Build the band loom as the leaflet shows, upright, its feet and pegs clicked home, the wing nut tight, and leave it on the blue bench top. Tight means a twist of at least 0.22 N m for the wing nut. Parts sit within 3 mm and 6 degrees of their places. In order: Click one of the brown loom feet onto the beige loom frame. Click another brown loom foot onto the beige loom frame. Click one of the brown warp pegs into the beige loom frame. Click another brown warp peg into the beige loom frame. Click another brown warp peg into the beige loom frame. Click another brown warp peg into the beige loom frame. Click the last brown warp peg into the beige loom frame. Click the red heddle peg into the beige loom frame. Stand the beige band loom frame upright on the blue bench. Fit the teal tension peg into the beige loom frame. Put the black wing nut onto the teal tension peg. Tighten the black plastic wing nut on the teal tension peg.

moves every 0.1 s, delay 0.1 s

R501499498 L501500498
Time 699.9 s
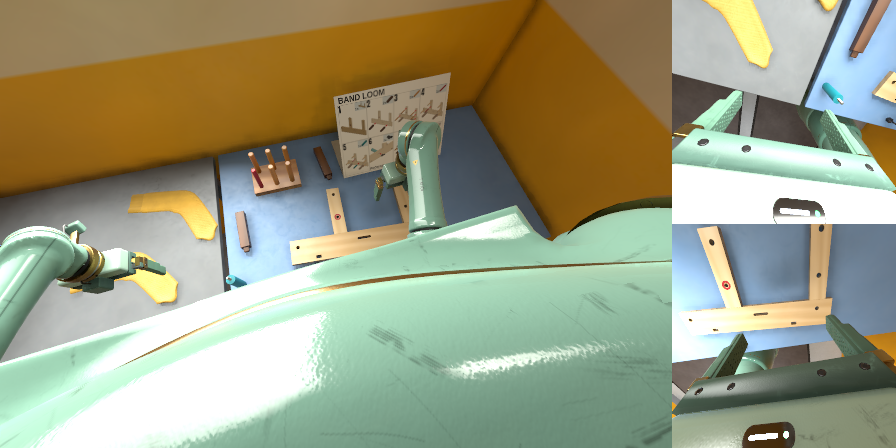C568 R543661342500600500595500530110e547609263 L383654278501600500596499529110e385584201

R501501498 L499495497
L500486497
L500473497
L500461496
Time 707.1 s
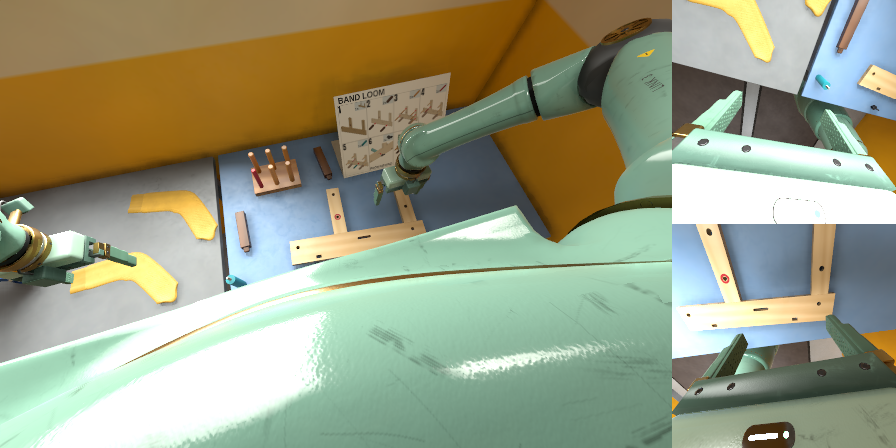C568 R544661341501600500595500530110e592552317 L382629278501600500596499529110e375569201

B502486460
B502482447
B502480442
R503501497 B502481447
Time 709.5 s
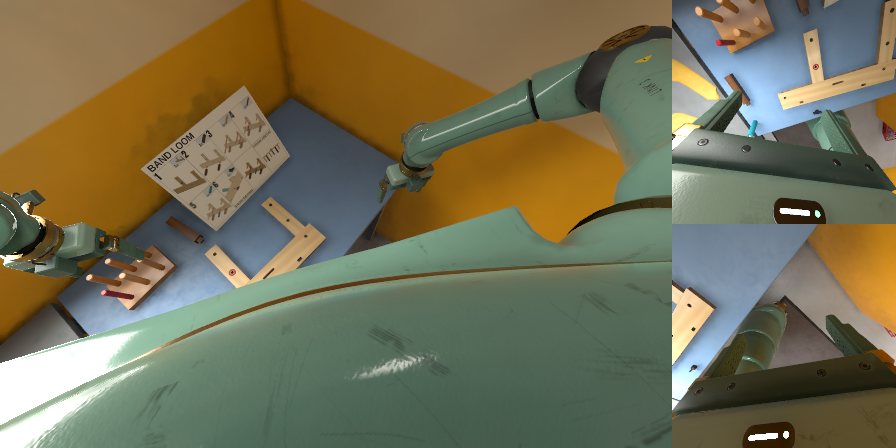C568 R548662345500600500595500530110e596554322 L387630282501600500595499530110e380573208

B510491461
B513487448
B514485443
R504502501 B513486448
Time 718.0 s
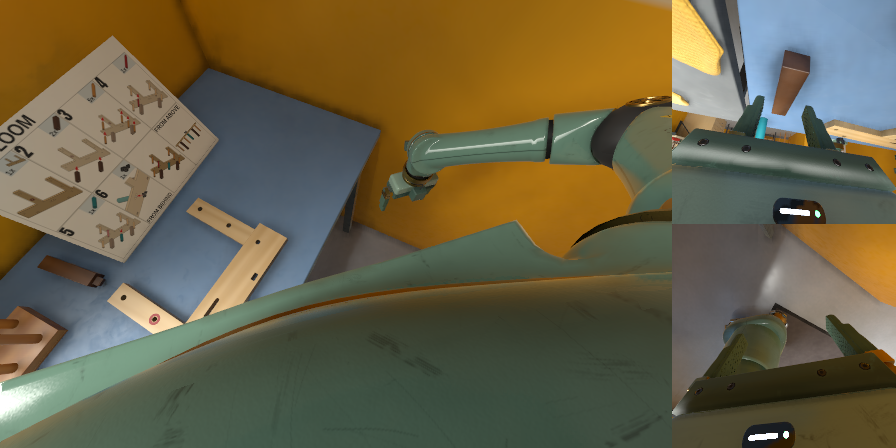C568 R550661339501600500595499530110e607567309 L352645184554582479537499593054e386559177

hold
hold
L507498498
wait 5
L509497500
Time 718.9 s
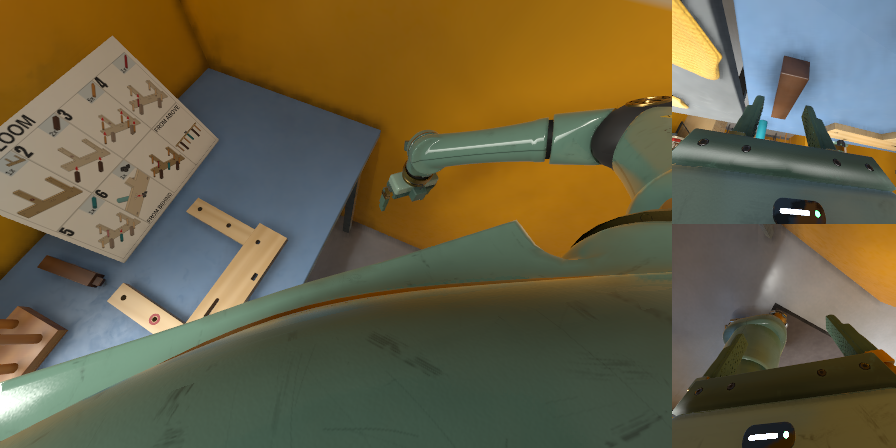C568 R550661339501600500595499530110e607567309 L352646184554582479538499593054e385560178

L509497501
hold
hold
hold
L511503497
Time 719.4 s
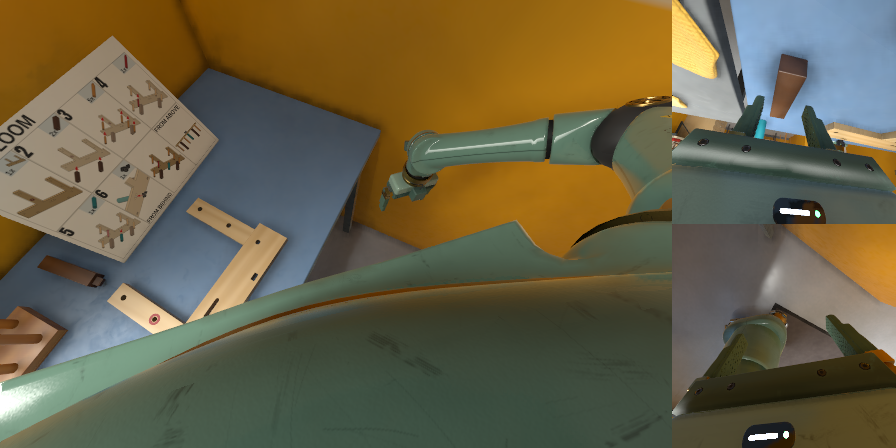C568 R550661339501600500595499530110e607567309 L352646185554582479538500593054e386560178

L516509495500499501500
L518515493
L518516493
L515513496500500501500
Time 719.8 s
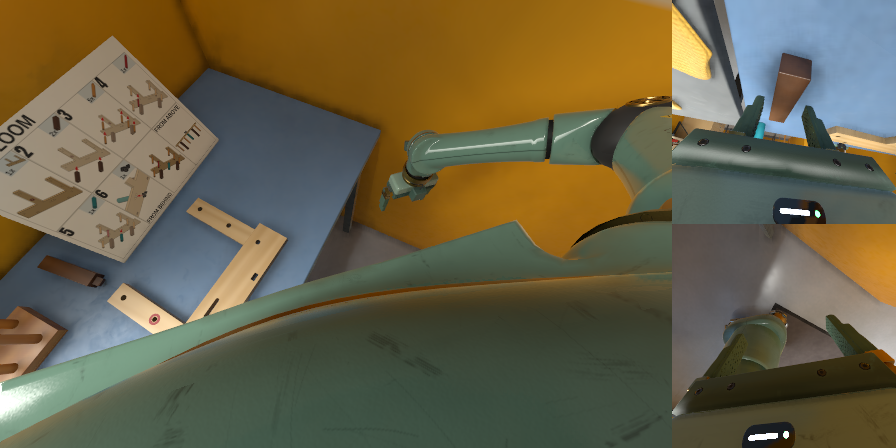C568 R550661339501600500595499530110e607567309 L356651183553582479537500593054e388563176

L512508496
hold
L506499498
hold
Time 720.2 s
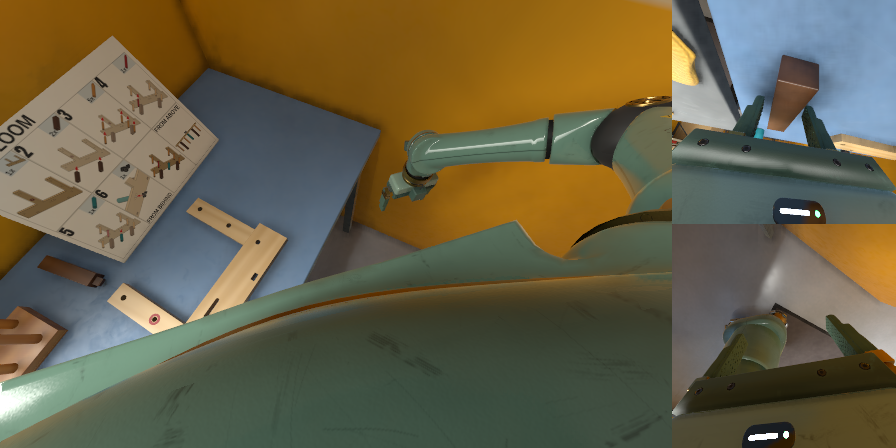C568 R550661339501600500595499530110e607567309 L358655182553582479537500593054e389564175

L505498499500500500493
hold
hold
hold
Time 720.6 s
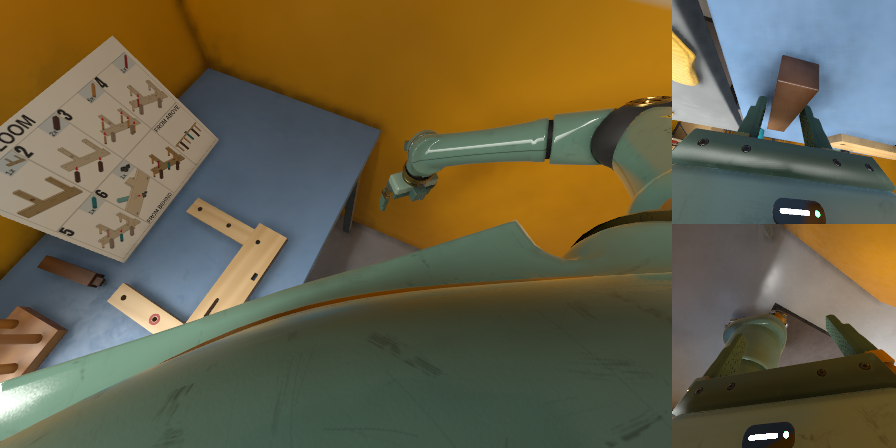C568 R550661339501600500595499530110e607567309 L358655182553582479537500593047e389565176

L506498499500500501460
L506498499500500501460
L505499499500500500490
L505499498500500500490
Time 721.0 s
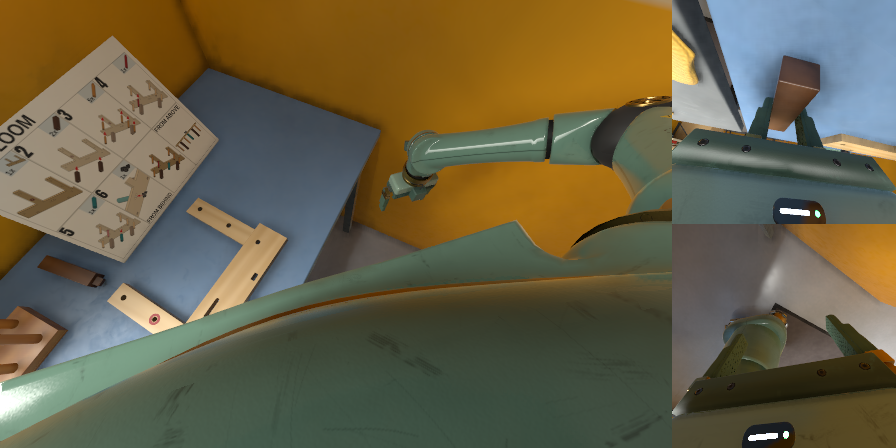C568 R550661339501600500595499530110e607567309 L359655182553582478537500593031e389564175

L505499499500500501490
hold
L505499499
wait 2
L505489499
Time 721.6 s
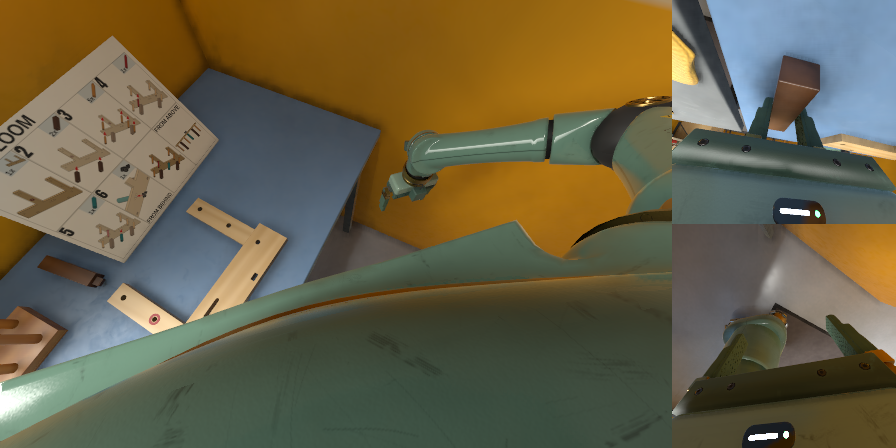C568 R550661339501600500595499530110e607567309 L358655182553582478537501593031e389565176

L506479499501501500500
L510474501503505498500
L515475505506510496500
L521482508510517494500
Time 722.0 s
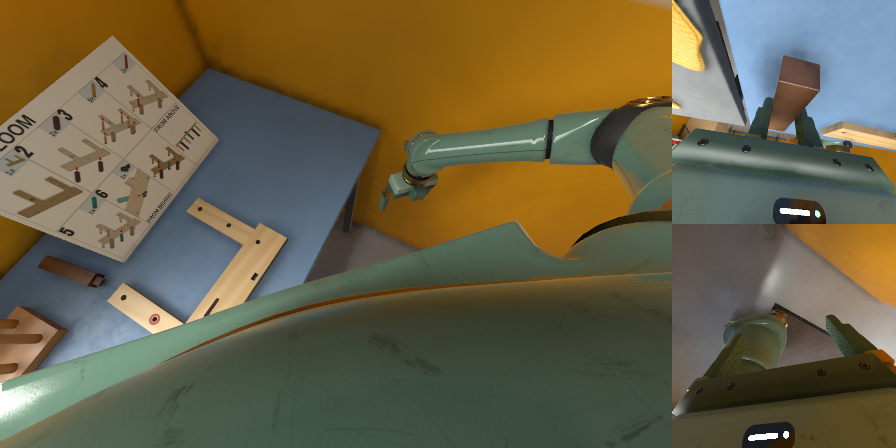C568 R550661339501600500595499530110e607567309 L359647183552582478542498591031e389559172

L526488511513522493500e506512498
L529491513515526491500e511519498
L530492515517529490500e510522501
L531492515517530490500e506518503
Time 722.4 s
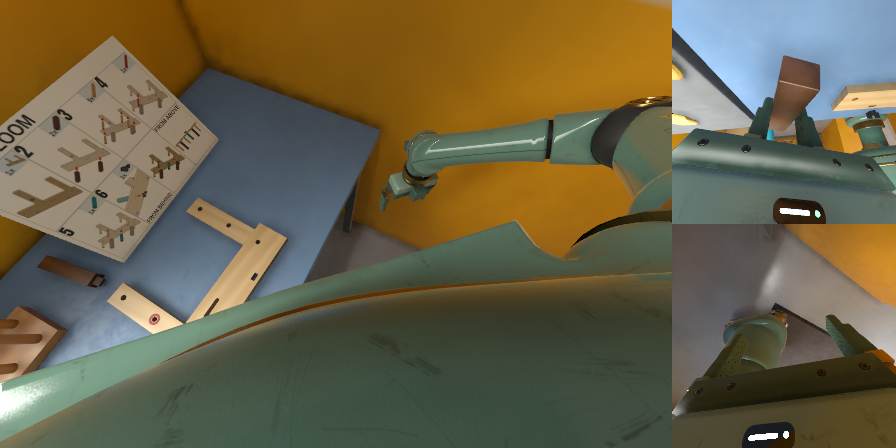C568 R550661339501600500595499530110e607567309 L368641188552582476568477569031e395559165

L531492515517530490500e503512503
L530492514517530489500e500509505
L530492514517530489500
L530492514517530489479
